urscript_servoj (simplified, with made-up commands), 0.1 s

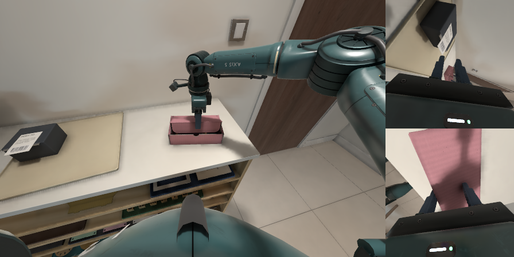R joints 107 8 -112 71 -66 79 -35, 519 -19 97, -3 0 -100, 100 3 -3, 59. L joints 148 127 -110 81 -66 86 26, 314 618 145, 81 -43 -40, 35 -19 92, 26. Torso joints 350. Base. Head 0 43. Camera 111 0 433, 73 0 -68, 0 -100 0
right: servoj([1.8729, 0.1415, -1.9617, 1.2329, -1.1447, 1.3774, -0.6114])
right: rq_move(118)
left: servoj([2.5804, 2.2121, -1.9167, 1.4180, -1.1436, 1.4973, 0.4536])
left: rq_move(194)
set_torso([0.350])
set_base([0.000, 0.000, 0.0000])
set_head([0.0003, 0.7512])

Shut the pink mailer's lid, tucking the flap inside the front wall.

right: servoj([1.8666, 0.1434, -1.9682, 1.2440, -1.1571, 1.3596, -0.6027])
right: rq_move(122)
left: servoj([2.5814, 2.2099, -1.9197, 1.4162, -1.1438, 1.4959, 0.4538])
set_base([0.000, 0.000, 0.0001])
set_head([0.0025, 0.7511])
